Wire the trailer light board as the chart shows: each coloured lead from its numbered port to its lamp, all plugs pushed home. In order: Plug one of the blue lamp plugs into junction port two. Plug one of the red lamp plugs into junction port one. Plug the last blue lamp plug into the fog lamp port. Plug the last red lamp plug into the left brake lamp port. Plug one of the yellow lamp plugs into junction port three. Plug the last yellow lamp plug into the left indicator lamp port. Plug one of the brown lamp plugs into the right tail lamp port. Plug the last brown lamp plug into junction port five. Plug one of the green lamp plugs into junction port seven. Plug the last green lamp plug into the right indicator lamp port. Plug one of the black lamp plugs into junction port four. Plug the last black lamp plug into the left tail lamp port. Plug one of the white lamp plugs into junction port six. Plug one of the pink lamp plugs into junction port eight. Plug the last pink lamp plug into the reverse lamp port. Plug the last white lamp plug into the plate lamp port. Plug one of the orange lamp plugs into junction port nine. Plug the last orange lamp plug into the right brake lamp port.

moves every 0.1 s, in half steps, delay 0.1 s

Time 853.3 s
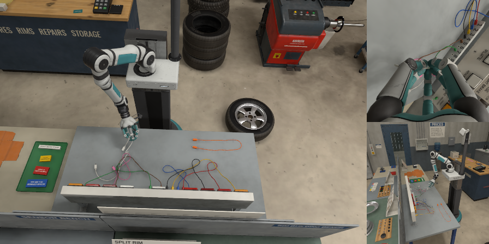C557 R437856449528572437470444423009t500488647i512496647m507510647r492510647l487496647e411712470

R593510494
R575528489
R548548482r501499500
R500558482
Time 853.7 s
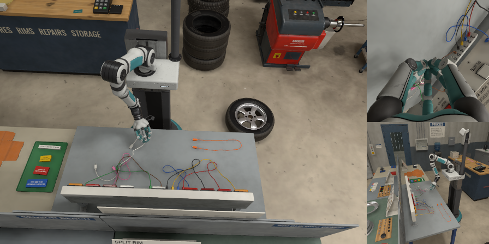C557 R455861447528572437470444423009t500488647i512496647m507510647r492510647l487496647e431720457

R457558481
R443550486r502499499
R450536491t500501499
R465524493
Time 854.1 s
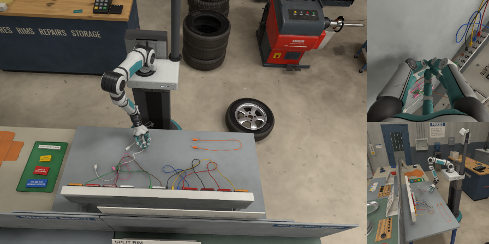C557 R448873443529572437470444423009t500488647i512496647m507510647r493510647l487496647e419731457

R478514495t500499499i501500500m500501499r500500499l499500500
R489506499t500495499i504499500m502503499r498503499l496499500
Rt500491499i507498500m504506500r495507499l493498500
Rt500488499i510497500m506508500r493510500l491497500
